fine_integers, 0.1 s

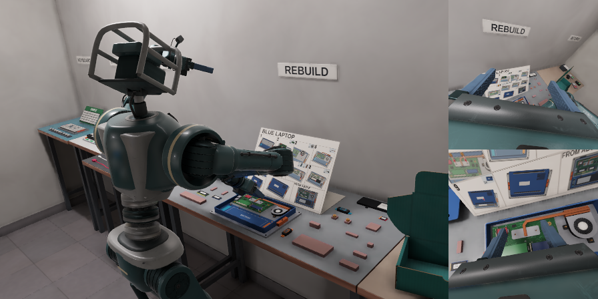R 492 15 59, 68 0 -73, 1 -100 0, 70. L 425 134 583, 74 -56 -37, -57 -82 11, 110. Base. Camera -556 -1039 811, 61 71 -34, 73 -68 -11
49241,1548,5919,29234,124,11451,7001,42481,13447,58282,22215,-6027,14433,11000,0,0,0

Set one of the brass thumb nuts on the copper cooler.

49293,1388,6426,29195,-51,11344,3001,42458,13427,58276,22216,-6027,14435,11000,-25,8,-3
